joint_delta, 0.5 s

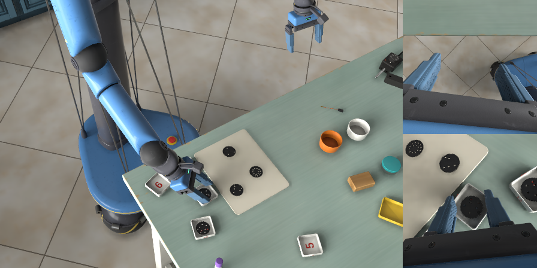R joints 9 5 66 39 -44 117, 557 -190 25, 56 36 -75, 54 -84 0, 49. L joints 30 4 99 9 -91 124, 468 402 150, 25 -3 -97, -44 -89 -9, 94. Torso joints 845. Base. Camera 989 -751 1342, -36 44 -82, 74 67 3

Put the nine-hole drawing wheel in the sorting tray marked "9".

R501495516495493510496 B500500500
